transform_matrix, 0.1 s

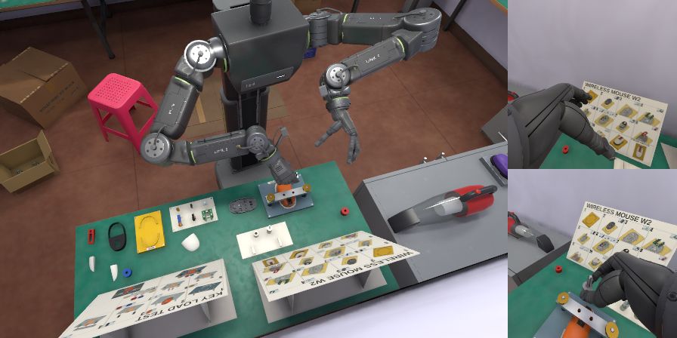R 455 -36 192, -2 50 -87, 100 3 0, 6, tips 15 26 105, 14 51 106, 5 38 53, -8 36 47, -18 35 43. L 502 36 370, 42 -62 -66, -85 -53 -5, 81, tips 13 10 103, 18 -89 104, 3 -89 105, -11 -90 102, -24 -88 86. Base. Camera 823 -335 1028, -46 19 -87, 37 93 0
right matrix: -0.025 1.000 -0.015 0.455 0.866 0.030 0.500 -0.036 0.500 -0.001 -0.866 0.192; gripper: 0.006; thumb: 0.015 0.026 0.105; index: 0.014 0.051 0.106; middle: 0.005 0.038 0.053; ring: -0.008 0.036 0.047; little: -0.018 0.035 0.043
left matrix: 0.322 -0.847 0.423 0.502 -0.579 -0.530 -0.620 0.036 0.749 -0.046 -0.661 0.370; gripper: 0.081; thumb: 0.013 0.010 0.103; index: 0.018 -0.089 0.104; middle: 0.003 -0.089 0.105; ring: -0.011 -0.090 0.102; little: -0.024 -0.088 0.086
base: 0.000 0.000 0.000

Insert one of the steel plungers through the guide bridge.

right matrix: -0.026 1.000 -0.016 0.455 0.866 0.031 0.499 -0.034 0.500 -0.001 -0.866 0.178; gripper: 0.000; thumb: 0.015 0.036 0.102; index: 0.015 0.041 0.103; middle: 0.005 0.038 0.052
